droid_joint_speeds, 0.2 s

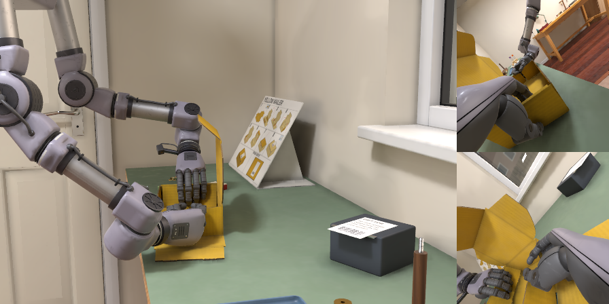R joints -1 7 54 117 -59 -36, 374 -79 865, 5 100 -3, 99 -6 -12, 1, tips 19 34 123, 21 58 123, 5 43 70, -11 40 62, -27 38 56. L joints 3 2 77 52 -84 -98, 366 128 829, 0 -23 -97, 0 97 -23, 35, tips 15 -25 123, 23 -74 125, 5 -75 125, -13 -74 121, -33 -72 109. Torso joints 725. Base. Camera 367 -1242 1180, 8 98 -16, 100 -9 -1

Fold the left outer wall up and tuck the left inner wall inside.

[0.00, 0.00, 0.00, 0.00, 0.00, 0.00, 0.88, -0.001, -0.005, 0.002, 0.000, 0.006, 0.003, 0.000, 0.000, 0.006, 0.000, 0.002, 0.007, 0.000, -0.004, 0.005, 0.02, 0.03, -0.05, 0.03, 0.01, -0.03, 0.73, -0.001, -0.019, -0.003, -0.001, 0.017, 0.001, 0.000, 0.013, 0.001, 0.000, 0.006, 0.000, 0.001, 0.006, 0.000, 0.000, 0.000, 0.000, 0.00]
